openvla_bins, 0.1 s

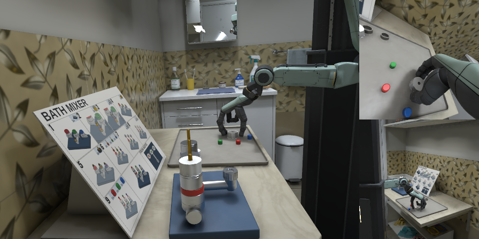R 223 52 1056, 7 97 23, -83 -7 55, 54, tips 19 20 149, 31 92 150, 8 93 150, -13 49 79. Base. Camera 337, -7 -97 -23

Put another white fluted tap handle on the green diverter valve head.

128 128 128 128 128 128 84 128 131 128 128 127 128 128 125 128 128 128 128 128 128 128
